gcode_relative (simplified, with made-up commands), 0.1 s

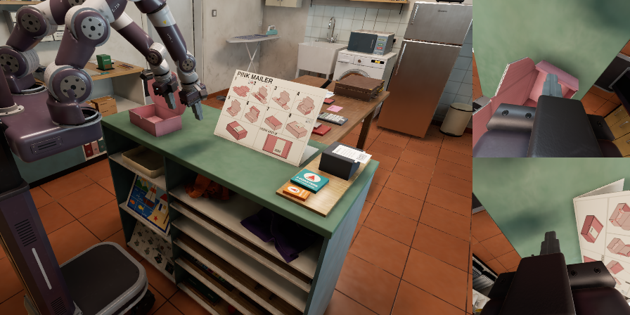R 469 -279 131, 27 0 -96, 96 -10 26, 0. L 467 -122 135, 28 4 -96, -95 -15 -28, 0. Base. Camera -267 -1028 551, 69 52 -50, 62 -78 4

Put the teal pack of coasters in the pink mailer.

T1 G91 G1 X0.4 Y-4.4 Z0.9 A-0.3 B-0.4 C2.0 S0.0
T2 G91 G1 X-0.2 Y-5.6 Z0.7 A0.3 B-0.1 C-1.7 S0.0
